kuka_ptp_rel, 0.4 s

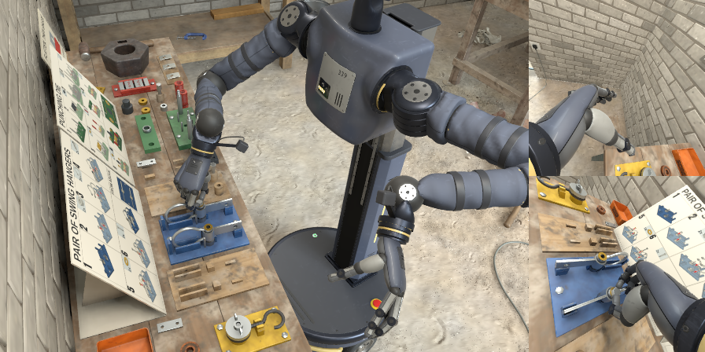R joints 43 29 -57 112 34 -76 31, 502 -39 60, 0 0 -100, 84 54 0, 4, tips 17 32 106, 18 60 109, 6 44 64, -10 41 57, -22 41 52. L joints 70 105 -76 136 35 -69 156, 448 483 247, 78 -13 -61, -4 -99 15, 96, tips 15 12 123, 21 -106 124, 4 -106 125, -13 -107 122, -28 -104 102. Torso joints 739. Base. Camera 864 797 1025, -41 -60 -69, -84 54 3

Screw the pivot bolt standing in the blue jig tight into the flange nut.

R: PTP_REL {A1 -0.16, A2 -0.06, A3 0.21, A4 0.22, A5 -0.59, A6 -0.50, A7 1.10}
R: GRIP(0.0)
